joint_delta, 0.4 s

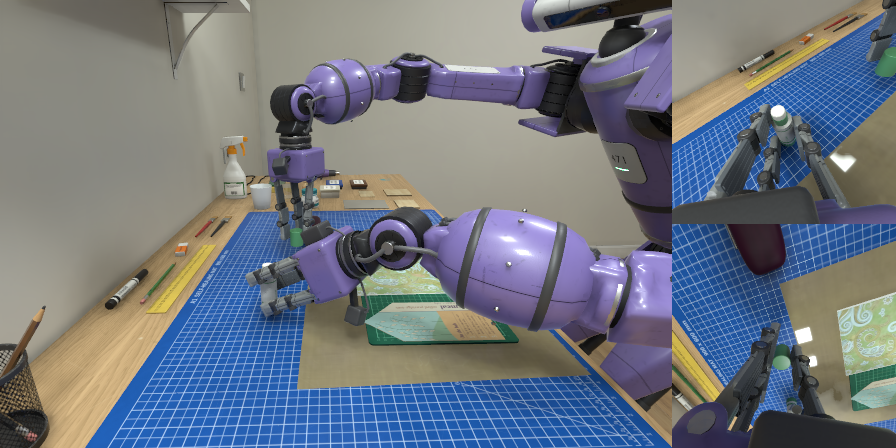R joints 126 36 -95 54 -74 80 -16, 741 -2 88, -1 0 -100, -86 50 1, 24. L joints 58 59 -22 95 58 -35 2, 775 195 51, 75 -44 -50, -50 -86 0, 26. Torso joints 322. Camera 684 744 339, -3 -95 -31, -100 3 -1

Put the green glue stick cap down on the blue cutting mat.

R465485494490483464500492 L498496499497495502500492
